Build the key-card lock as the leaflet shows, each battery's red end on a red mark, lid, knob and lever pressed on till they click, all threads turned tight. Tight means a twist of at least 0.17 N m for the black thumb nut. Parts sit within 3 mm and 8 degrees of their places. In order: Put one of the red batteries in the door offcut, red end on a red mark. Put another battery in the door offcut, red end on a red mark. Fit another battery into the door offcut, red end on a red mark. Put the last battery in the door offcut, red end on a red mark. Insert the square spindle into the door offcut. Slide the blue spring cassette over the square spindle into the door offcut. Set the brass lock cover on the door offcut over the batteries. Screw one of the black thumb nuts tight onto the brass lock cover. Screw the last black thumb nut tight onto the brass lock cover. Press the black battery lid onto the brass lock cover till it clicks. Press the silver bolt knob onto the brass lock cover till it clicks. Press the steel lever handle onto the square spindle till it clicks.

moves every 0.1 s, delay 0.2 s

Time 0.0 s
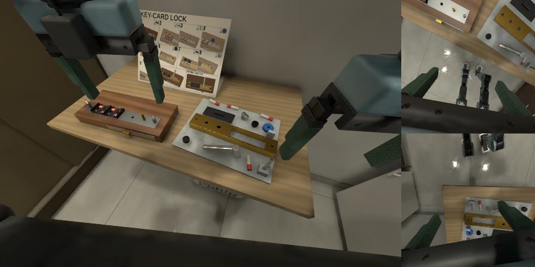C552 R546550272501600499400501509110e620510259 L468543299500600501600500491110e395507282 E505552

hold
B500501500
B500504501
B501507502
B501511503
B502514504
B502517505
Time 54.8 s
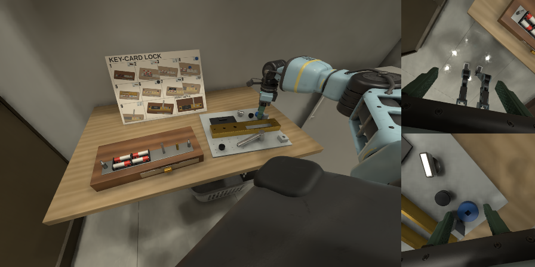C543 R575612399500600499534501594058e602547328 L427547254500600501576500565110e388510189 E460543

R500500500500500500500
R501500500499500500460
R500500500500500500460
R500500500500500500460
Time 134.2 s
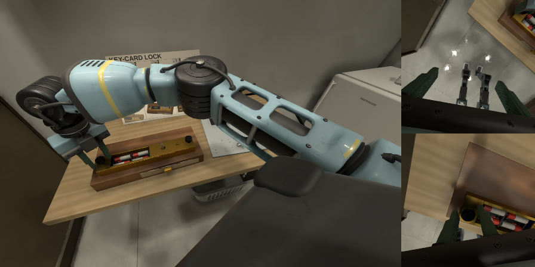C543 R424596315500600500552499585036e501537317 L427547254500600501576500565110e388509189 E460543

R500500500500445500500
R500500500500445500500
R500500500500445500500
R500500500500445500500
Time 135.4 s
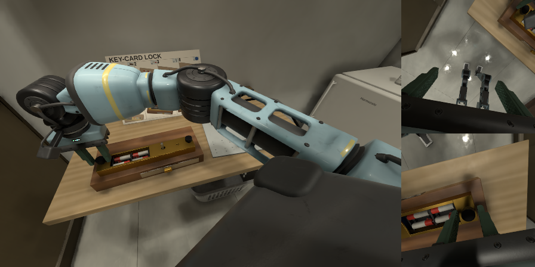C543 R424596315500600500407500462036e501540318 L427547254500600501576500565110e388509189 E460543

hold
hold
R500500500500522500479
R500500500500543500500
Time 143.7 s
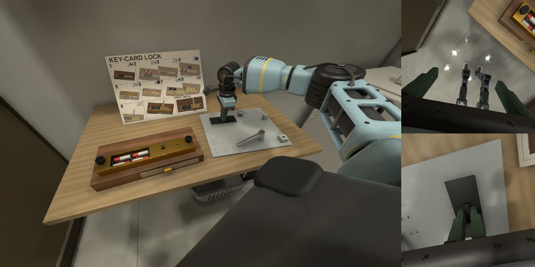C543 R527610387500600500482500598011e584545336 L427547254500600501576500565110e388509189 E460543

R470469476500498500500
R467470473499498500500
R464473472499498500500
R462477471500497500500
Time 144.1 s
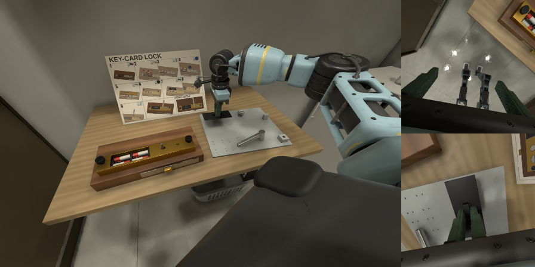C543 R517598379500600500480500598011e582540337 L427546254500600501576500565110e388509189 E460543

R460483470
R459488468500498500500e475490503
R459493467500497500500e471491503
R459496468e469493502
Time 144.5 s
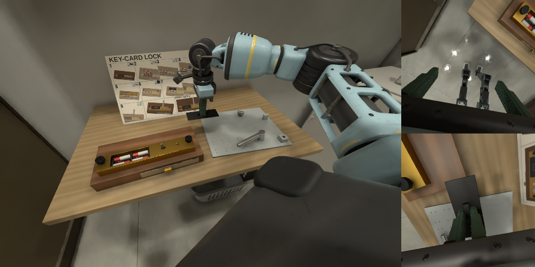C543 R500588366501600500477500597011e573536339 L427546254500600501576500565110e388509189 E460543

R458499468499498500500e466495501
R458500467499498500500e463497500
R458500467500498501500e463496498
R458500467500498501500
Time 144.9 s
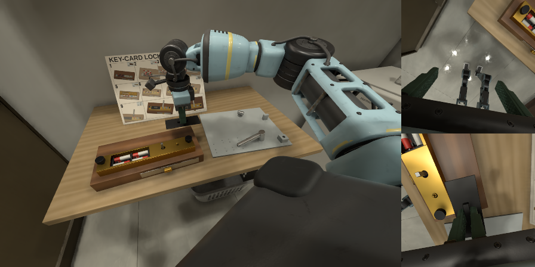C543 R482587352501600500474500596011e559532339 L427547254500600501576500565110e388509189 E460543

R458500467500498500500
R458500467500497500500
R460502468
R461503470500498500500
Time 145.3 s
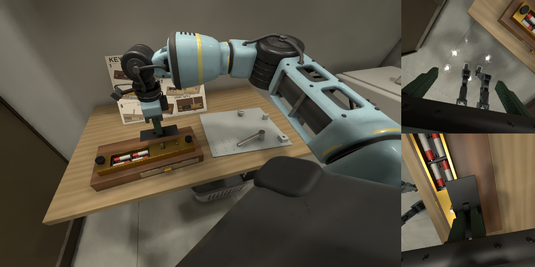C543 R464587337501600500471500596011e542531338 L427546254500600501576500565110e388509189 E460543

R467504474500498500500
R474505479500498501500
R483505486
R490504492e491499495
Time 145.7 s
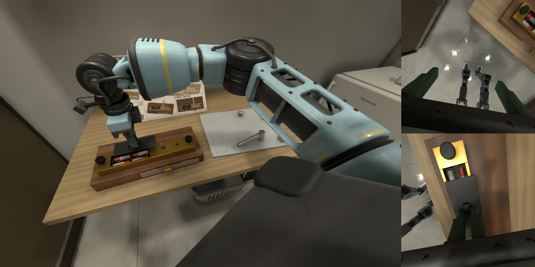C543 R448588325502600500468500595011e525532332 L427546254500600501576500565110e389509189 E460543

R496503497
hold
hold
hold
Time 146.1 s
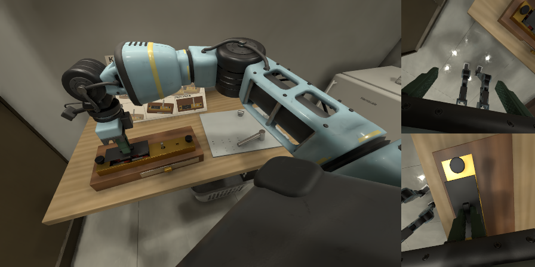C543 R444590322501600500467500594011e520531330 L427546254500600501576500565110e389509189 E460543

R500506500
R500512500
R500514500
R500513500
R500511500
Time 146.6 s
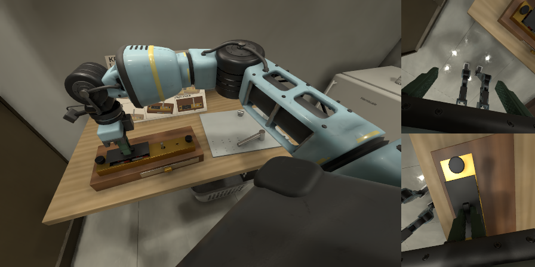C543 R444592322501600500467500594011e520533330 L427546254500600501576500565110e389509189 E460543

R500509500
R500511500
R500515500
R500517500
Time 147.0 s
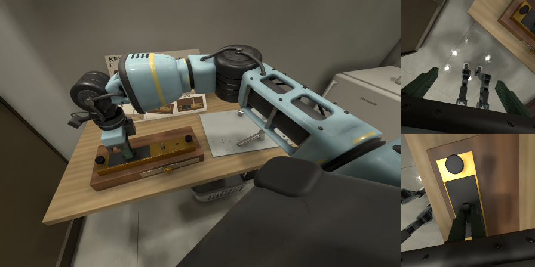C543 R444596322501600501467500594011e519535331 L427546254500600501576500565110e388509189 E460543

R500520500
hold
hold
R500514500
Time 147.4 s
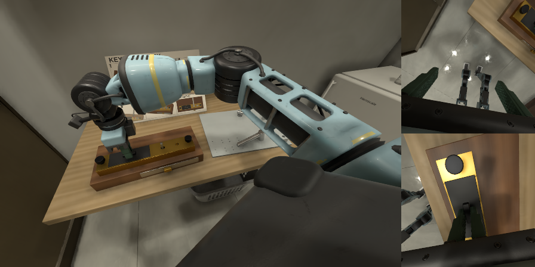C543 R443596323500600501467499594011e519535331 L427546254499600501576500565110e388509190 E460543

R500508500
R500503500
R500498500
R500497500
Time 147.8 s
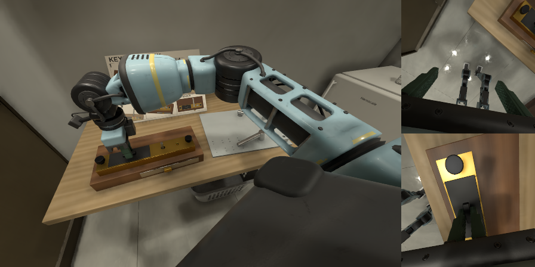C543 R444596322500600501467499594011e519535331 L427546254500600501576500565110e388509189 E460543

hold
hold
R500497500500500499515
hold
hold
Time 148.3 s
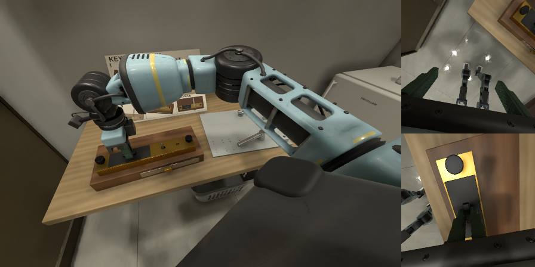C543 R444596322500600501467500594011e520535331 L427546254500600501576500565110e389509189 E460543

hold
R500497500
R501491500
R508484506500502500500
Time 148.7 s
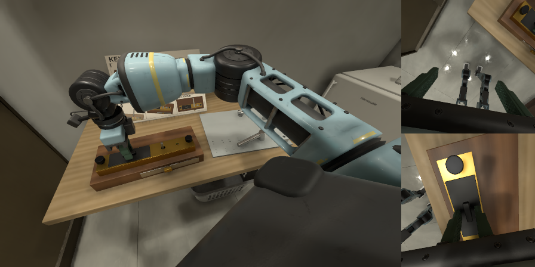C543 R444595322501600501467500594026e519535330 L427546254500600501576500565110e389509189 E460543

R521480515500505500500
R533482523500507500504
R540489529500508500500e542493514
R543495531500509500500e545496513
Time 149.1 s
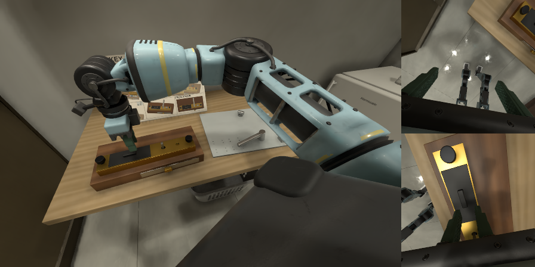C543 R450588326501600501472499596026e524532332 L427546254500600501576500565110e389509189 E460543

R543498531500509500500e543497510
R544500531500508500500
R544500531500508500500
R543499532500509500500
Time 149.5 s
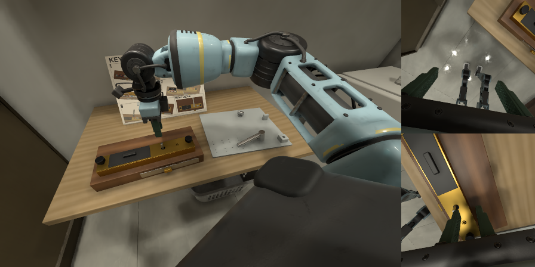C543 R469586339501600501485499599030e543529338 L427546254500600501576500565110e388509189 E459543

R543501532500509499500
R544501531500508499500
R544500531500508500500e536501497
R544500531500509500500
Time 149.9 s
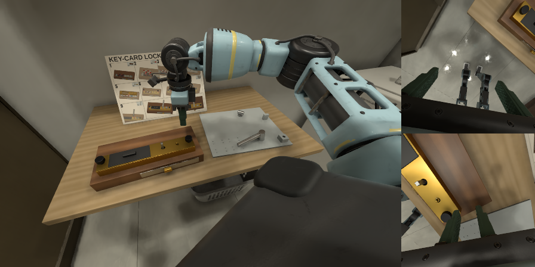C543 R488586353501600500498500600030e561532339 L427546254500600501576500565110e389509189 E460543

R543500531500509500500
R543501531500509500500
R543500532500509500500
R544501531500508499500
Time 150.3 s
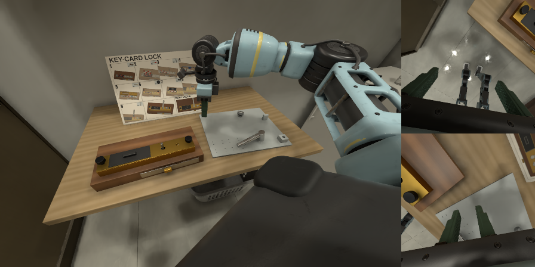C543 R507587367500600500511500599030e576534338 L427547254500600501576500565110e388510189 E460543

R543504530500508499500
R542509530500509500500
R542514530500509500500e514505495
R541518529500509500500e511505496
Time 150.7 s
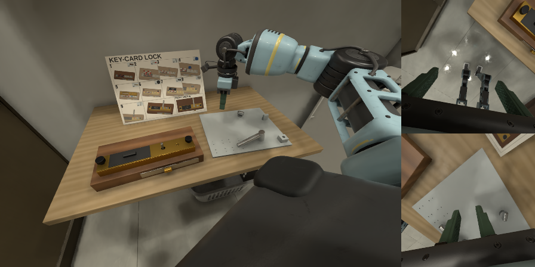C543 R526588380500600500524500597030e586537335 L427547254500600501576500565110e388510189 E460543

R538521527501509500500e508505497
R533523524501508500500e505508500
R526521519500506500500
R519518513500505500500
